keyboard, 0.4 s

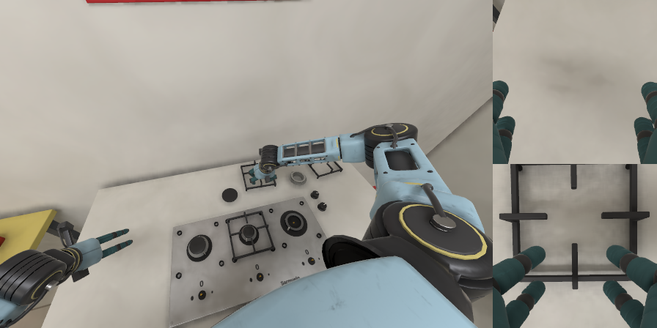R 69 604 466, -6 94 33, 98 0 19, 52, tips 18 -33 131, 19 35 131, -19 35 131, -19 -37 132. L -434 536 146, -24 87 44, 87 0 49, 112, tips 19 66 131, 19 -66 131, -19 -66 131, -19 66 131. Base. Camera 671, 0 74 67, 100 0 0

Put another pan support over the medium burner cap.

R> f17 x23 thumb 0 6 0 index 0 -6 0 middle 0 -6 0 ring 0 10 0
